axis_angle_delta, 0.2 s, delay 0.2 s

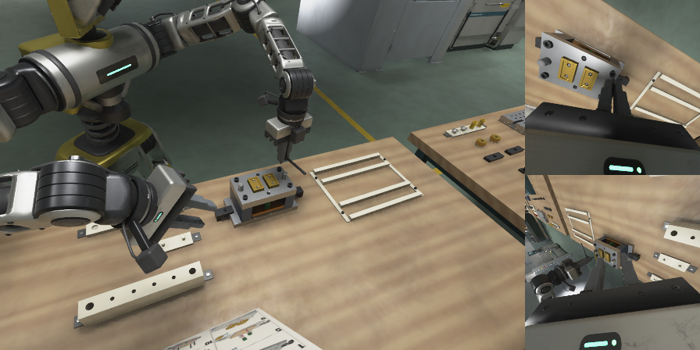R 499 -212 238, 30 64 -71, -29 -64 -71, 28. L 529 102 151, -1 1 -100, 46 89 0, 5. Base. Camera 696 -438 627, -27 66 -70, 89 45 8

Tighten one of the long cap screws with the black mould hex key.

right position: 0.0 0.0 0.0
left position: 0.0 0.0 -2.0; rotation: 0.22 0.89 -0.41 0.5; gripper: 0.0
base: 0.0 0.0 0.0
